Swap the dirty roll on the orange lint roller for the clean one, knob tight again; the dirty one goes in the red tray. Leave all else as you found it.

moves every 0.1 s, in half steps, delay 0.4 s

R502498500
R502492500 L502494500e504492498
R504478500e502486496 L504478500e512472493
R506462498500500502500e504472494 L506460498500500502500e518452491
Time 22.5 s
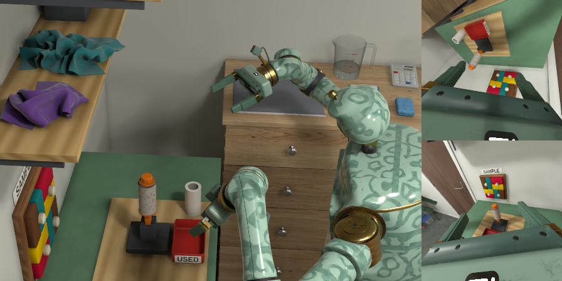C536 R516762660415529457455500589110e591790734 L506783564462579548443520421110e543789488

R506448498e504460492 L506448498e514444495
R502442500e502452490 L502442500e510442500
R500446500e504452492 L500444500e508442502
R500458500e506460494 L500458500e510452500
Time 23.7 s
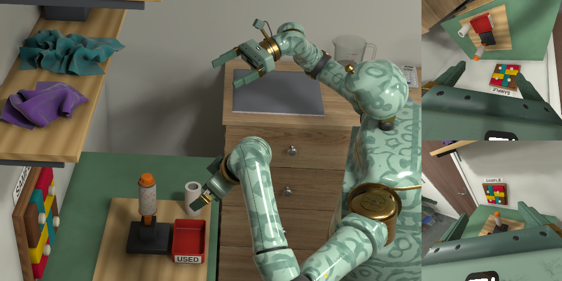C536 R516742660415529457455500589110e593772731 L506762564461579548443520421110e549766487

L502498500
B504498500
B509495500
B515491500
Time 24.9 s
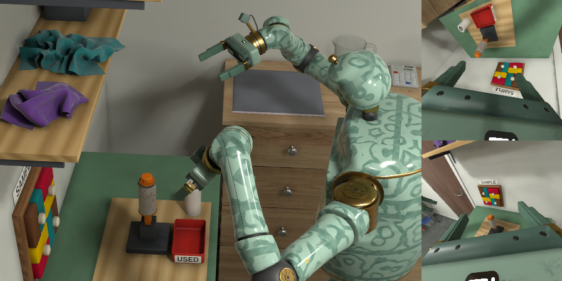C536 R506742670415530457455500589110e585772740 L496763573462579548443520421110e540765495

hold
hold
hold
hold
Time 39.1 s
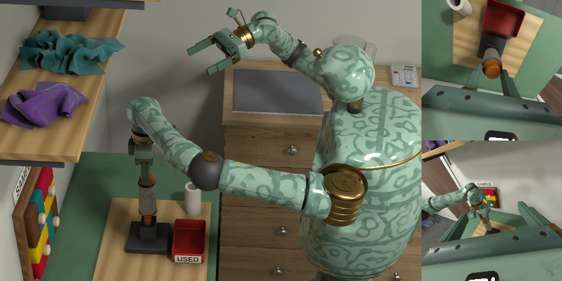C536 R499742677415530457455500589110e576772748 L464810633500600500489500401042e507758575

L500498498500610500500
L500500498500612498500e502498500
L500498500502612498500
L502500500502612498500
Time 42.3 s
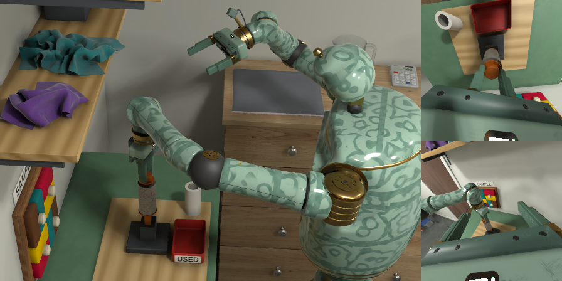C536 R499742677415530457455500589110e576772748 L464810633500600500471500404031e507758575

L500498500498388502500
L502498500500390502500
L502500500500388502500
L502498500500388500500
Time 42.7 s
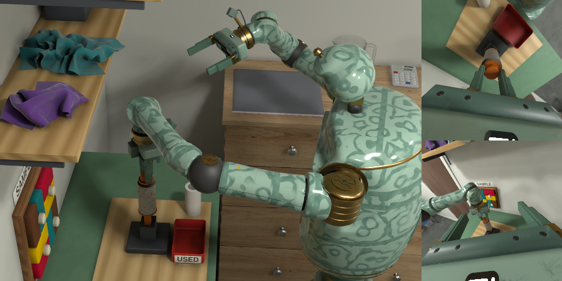C536 R499742677415530457455500589110e577772748 L464810633500600500549500413031e506760575

L500498500500388500500
L500498500500390500500
L502498500500390502500
L502498500500396502500
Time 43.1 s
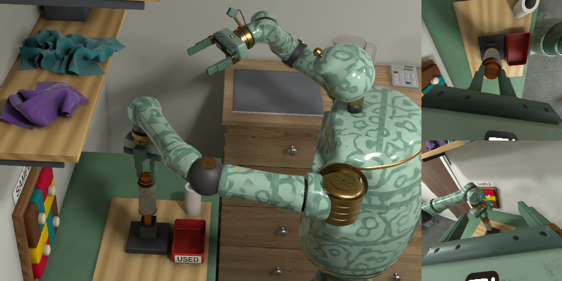C536 R499742677415530457455500589110e577772748 L464810633500600500597500474031e506762575

L502498500502432500500e500518500
hold
L502500500500496500500
hold
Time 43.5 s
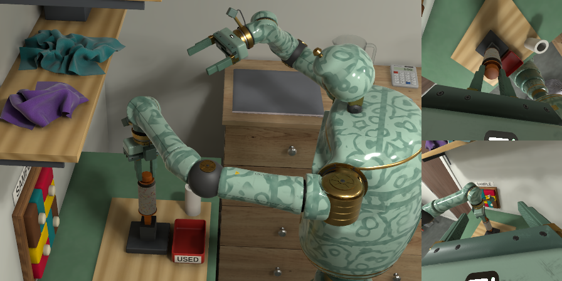C536 R499742677415530457455500589110e577772748 L464810633500600499586500552031e506764576

hold
L500498500502502500511
L500498500502510500500
L500500500500546500500
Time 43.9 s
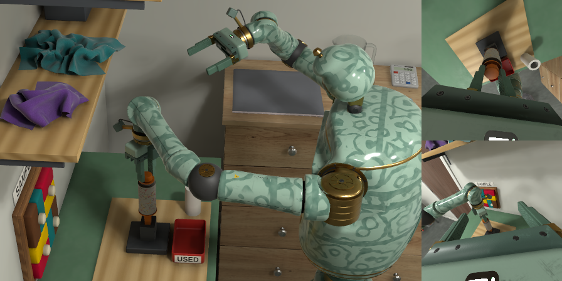C536 R499742677415530457455500589110e577772748 L464810633500600500566500575031e506767576

L502500500500586500500
L502498500500606498500
L500498498500610498500
L500500498500610500500
L500498500500610500500
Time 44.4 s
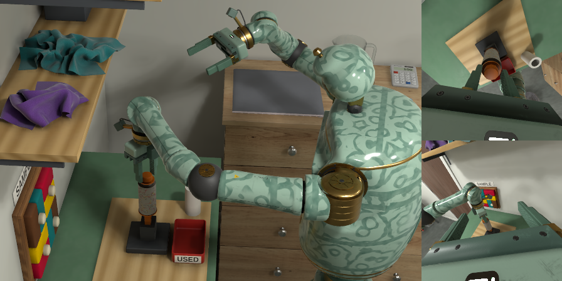C536 R499742677415530457455500589110e577772748 L464810633500600500576500565042e506766576

L502498500500610500500
L502498500500612498500
L502500498500612498500
L500500500502610498500
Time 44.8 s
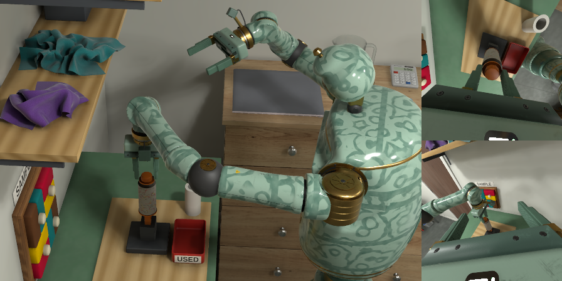C536 R499742677415530457455500589110e577772748 L464810633500600500600500493042e506763575

L500498500502610500500
L500498500500610500500
L502498498500610500500
L502498500500612500500
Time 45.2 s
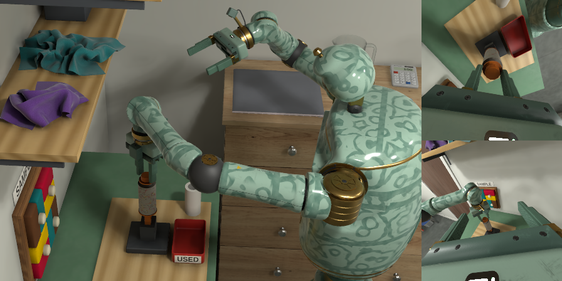C536 R499742677415530457455500589110e577772748 L464810633500600500564499424042e506760575

L502498498500612498500e500500500
L500500500500610498500
L500500500502610498500
L502500500502610500500
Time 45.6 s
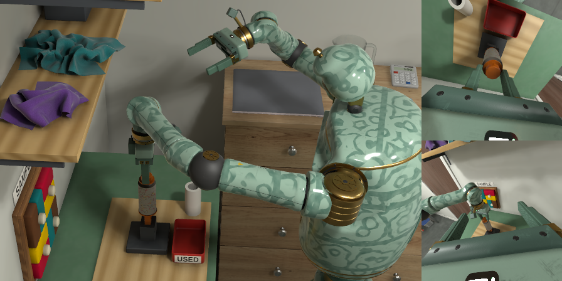C536 R499742677415530457455500589110e577772748 L464810633500600500491500400042e507757575

L502498498500610500500
L502498498500610500500
L500498500500612498500
L500500500500612498500
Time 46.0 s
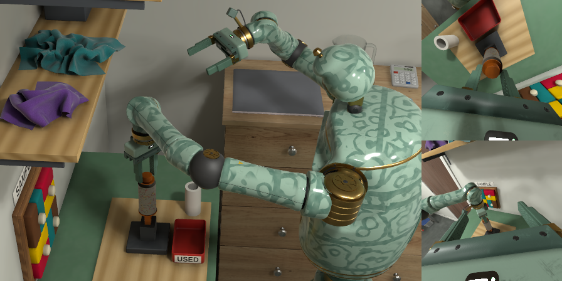C536 R499742677415530457455500589110e577772748 L464810633500600500422500437042e507756575

L500498500500610498500
L502498500502610500500
L502498500502610500500
L502500498500612498500
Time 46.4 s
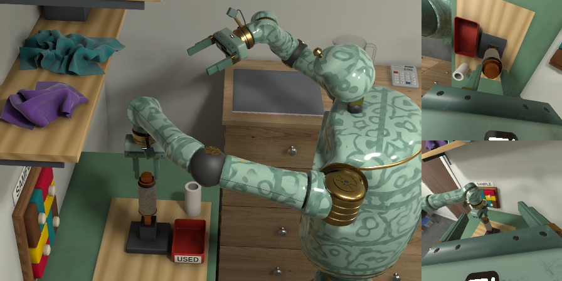C536 R499742677415530457455500589110e577772748 L464810633500600500401500512042e507754575

L500498498500610498500
L500498500500602498460
L500498500500566500500
L502500500500518500500
